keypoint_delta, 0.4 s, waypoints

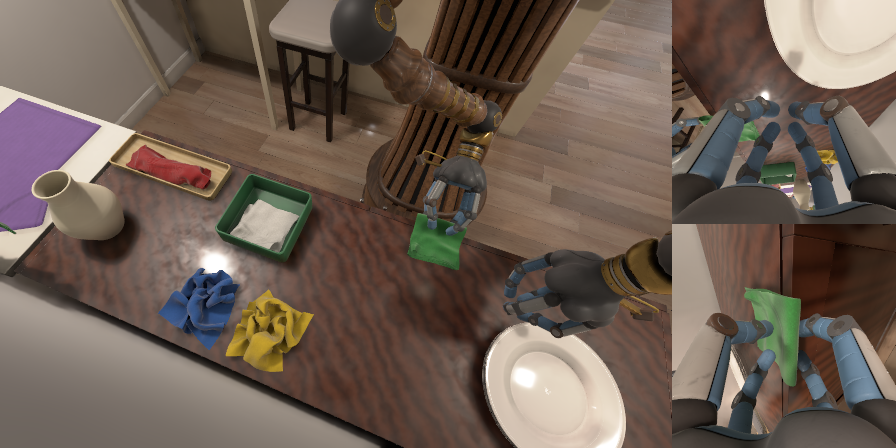R 291 732 386, -29 61 -74, 81 56 14, 46, tips 0 -33 178, 33 0 179, 0 33 179, -31 0 179. L 380 629 156, -31 95 2, 36 14 -92, 24, tips 0 22 179, 22 0 179, 0 -22 179, -22 0 179. Base. Camera 745, 2 88 47, 100 -2 0

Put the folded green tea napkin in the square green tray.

R502499506511508501489493497t500507500i492500500m500492500r508500500 L500500500502501496499500504t500500500i500500500m500500500r500500500
